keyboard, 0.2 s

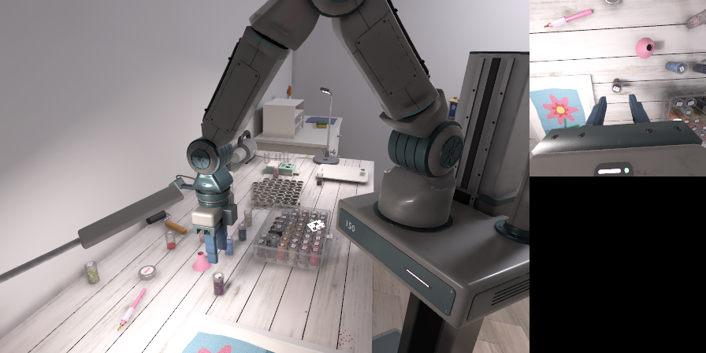R -103 409 581, 1 100 0, 27 0 96, 40. Base. Camera 1276, 0 37 93, 100 0 0

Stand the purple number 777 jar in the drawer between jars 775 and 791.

> f21 s1
